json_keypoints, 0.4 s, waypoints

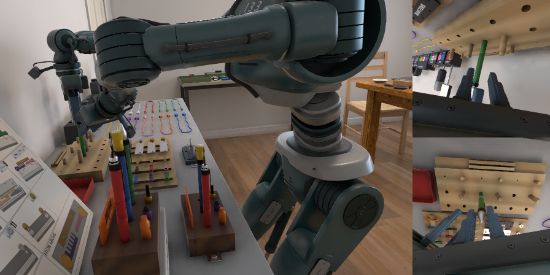R 561 -218 158, -1 -1 -100, 32 -95 0, 21. L 527 -180 127, 57 -59 -57, 72 70 -1, 27. Base. Camera 320 699 354, -14 -94 -30, -99 16 -5
{"right": {"points": [562.2, -217.2, 277.8, 554.2, -198.4, 157.8, 567.5, -237.3, 157.8]}, "left": {"points": [459.2, -109.2, 195.7, 544.1, -164.3, 127.1, 510.7, -196.7, 127.6]}, "base": [0.0, 0.0, 0.000]}

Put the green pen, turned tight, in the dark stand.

{"right": {"points": [562.9, -216.5, 279.0, 541.8, -211.7, 159.2, 581.2, -223.2, 158.8]}, "left": {"points": [459.2, -109.1, 195.7, 544.1, -164.2, 127.2, 510.7, -196.6, 127.7]}, "base": [-0.1, 0.1, 0.000]}
